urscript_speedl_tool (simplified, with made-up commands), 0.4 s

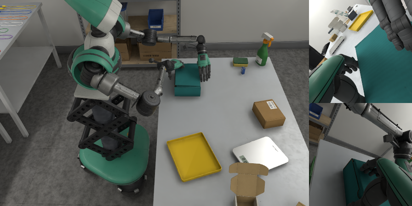R 61 1084 1392, 10 96 25, 52 -27 81, 84, tips 15 -3 124, 20 96 126, 4 97 125, -12 96 122, -27 97 106. L 232 1112 1373, 8 98 -17, 4 17 98, 79, tips 14 0 125, 20 -95 126, 4 -95 125, -13 -96 122, -27 -96 107. Base. Camera 1917, -4 70 72, 100 6 0

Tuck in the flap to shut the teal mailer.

right: speedl(in_tool([0.000, -0.008, 0.019, 0.03, 0.00, 0.04]), a=5)
right: rq_move(34)
right: set_thumb([0.000, 0.000, 0.000])
right: set_index([0.003, 0.001, -0.001])
right: set_middle([0.000, 0.000, 0.000])
right: set_ring([0.000, 0.000, 0.000])
right: set_little([0.000, 0.000, 0.000])
left: speedl(in_tool([0.000, 0.000, 0.000, 0.00, 0.00, 0.00]), a=5)
left: rq_move(52)
left: set_thumb([0.001, -0.003, 0.000])
left: set_index([0.000, 0.002, 0.000])
left: set_middle([0.000, 0.001, -0.002])
left: set_ring([0.000, 0.000, 0.000])
left: set_little([0.000, 0.000, 0.000])
set_base([0.000, 0.000, 0.000])
